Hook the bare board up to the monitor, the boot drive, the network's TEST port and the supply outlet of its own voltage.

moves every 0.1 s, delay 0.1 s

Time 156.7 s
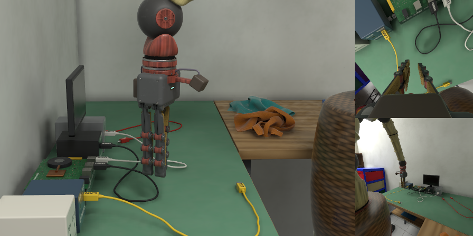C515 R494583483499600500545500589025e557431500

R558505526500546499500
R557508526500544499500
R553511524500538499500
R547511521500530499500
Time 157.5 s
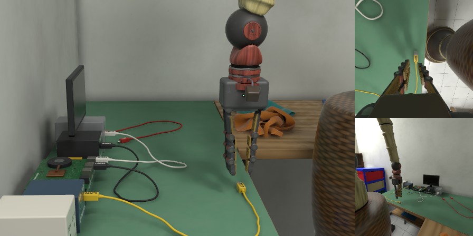C515 R534591501500600500600500510025e573424508

hold
hold
hold
R502506500500499501503
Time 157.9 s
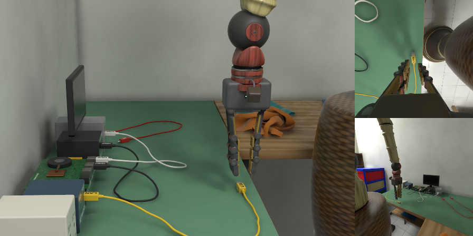C515 R535591502501600500600500508025e573425508

R502513500
R502518501
R500518501
R501516500501500500503
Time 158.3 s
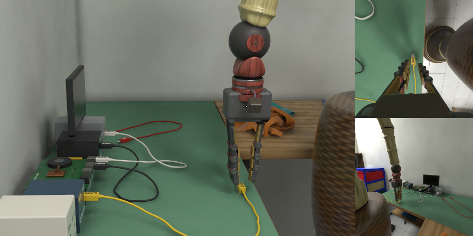C515 R535597502500600500600500509026e569428508

R501510500
R502504500
R502501500
hold
